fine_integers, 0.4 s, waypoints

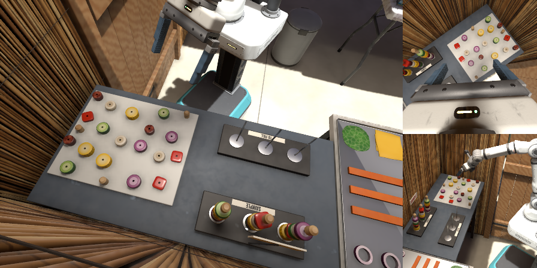R 605 185 329, 53 -7 -85, -13 -99 0, 110. Camera 857 415 665, -39 -22 -89, -60 80 6
60549,18502,32888,29724,-1998,8593,11000

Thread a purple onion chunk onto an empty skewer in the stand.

60537,18465,21936,29723,-2000,8593,11000
